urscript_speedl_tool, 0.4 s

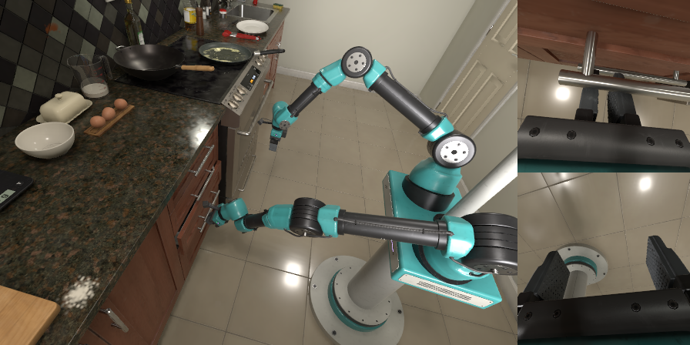R 179 816 1066, 0 100 0, 28 0 96, 94. L -126 1035 708, -67 72 15, 22 0 97, 15. Camera 1522, 8 70 71, 99 -11 0

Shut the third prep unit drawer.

speedl(in_tool([0.000, 0.000, 0.000, 0.00, 0.00, 0.00]), a=5) # right
rq_move(0) # right
speedl(in_tool([0.032, -0.001, 0.028, 0.00, 0.00, 0.00]), a=5) # left
rq_move(215) # left
